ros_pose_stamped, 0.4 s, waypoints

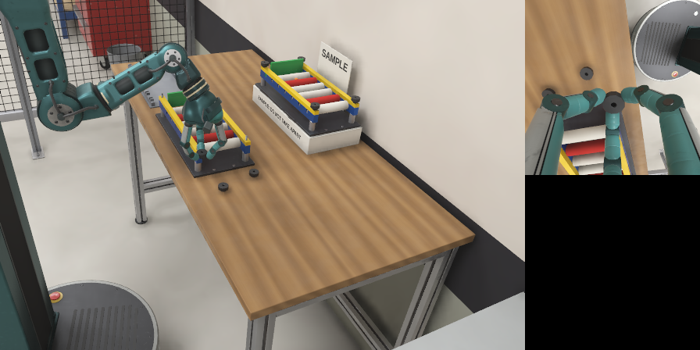R 409 22 120, 0 0 -100, -90 44 0, 22, tips 0 -19 152, 18 10 152, -16 9 152. Base. Camera 346 -976 756, 18 80 -57, 98 -17 7
pose: {position: {x: 0.4086, y: 0.0223, z: 0.1201}, orientation: {x: 0.531, y: -0.848, z: 0.002, w: 0.002}}
gripper: {position: 0.0219}
thumb: {thumb_x: 0.0000, thumb_y: -0.0186, thumb_z: 0.1520}
index: {index_x: 0.0180, index_y: 0.0104, index_z: 0.1518}
middle: {middle_x: -0.0159, middle_y: 0.0092, middle_z: 0.1520}
base: {forward: 0.0000, left: 0.0000, turn_left: 0.000}

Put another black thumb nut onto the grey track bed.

pose: {position: {x: 0.4061, y: 0.0666, z: 0.1132}, orientation: {x: 0.652, y: -0.758, z: 0.001, w: 0.002}}
gripper: {position: 0.0072}
thumb: {thumb_x: 0.0000, thumb_y: -0.0086, thumb_z: 0.1470}
index: {index_x: 0.0051, index_y: 0.0030, index_z: 0.1456}
middle: {middle_x: -0.0021, middle_y: 0.0019, middle_z: 0.1450}
base: {forward: 0.0001, left: 0.0000, turn_left: 0.000}
